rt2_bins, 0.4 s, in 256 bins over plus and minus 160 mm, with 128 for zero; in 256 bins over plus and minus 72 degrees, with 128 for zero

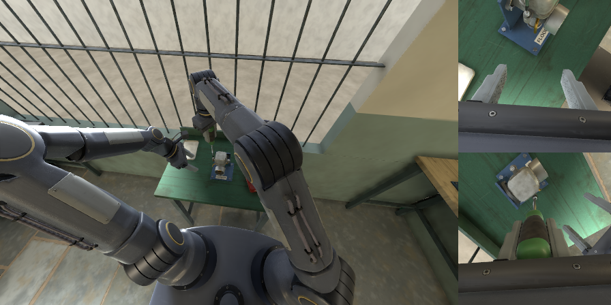R 467 155 1080, 0 0 -100, -86 51 0, 29. L 406 234 963, 24 -44 -87, -88 -48 0, 70. Base. Head 9 52. Camera 47 14 1535, 61 9 -79, 15 -99 0

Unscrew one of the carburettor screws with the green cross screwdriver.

0 128 128 120 128 128 140 211 128 128 128 128 128 128 92 128 128 128 128 128
